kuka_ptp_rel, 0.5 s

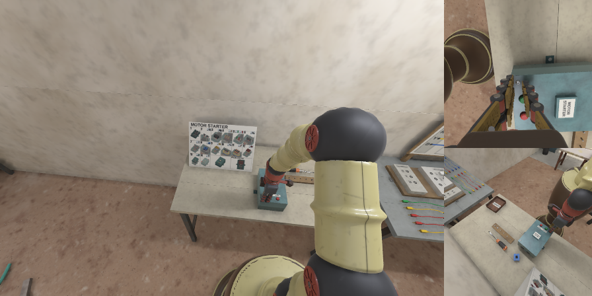R joints 8 7 39 109 0 25 -87, 456 -63 123, -1 0 -100, 98 -19 -1, 15. Torso joints 262. Base. Camera 55 186 972, 66 -4 -75, -6 -100 0

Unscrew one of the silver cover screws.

PTP_REL {A1 -0.45, A2 -0.71, A3 0.33, A4 0.82, A5 0.53, A6 -0.76, A7 62.29}
